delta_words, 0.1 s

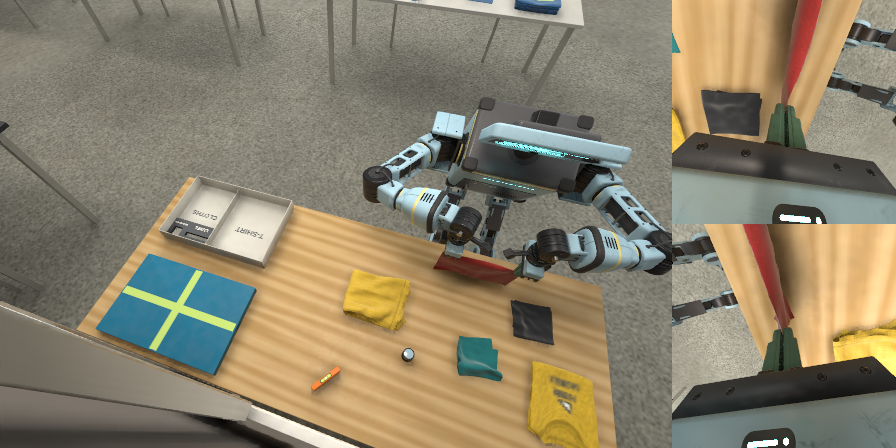R 359 999 521, 4 100 7, -33 8 -94, 2. L 574 1001 450, 3 100 8, 33 -8 94, 2. Base. Camera 1136, -2 84 54, 100 2 0

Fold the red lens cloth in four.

R left 5 down 16 near 14 tipaway 2 tipright 1 close 2 L left 5 down 15 near 14 tipaway 2 tipright 1 close 2 B500500500
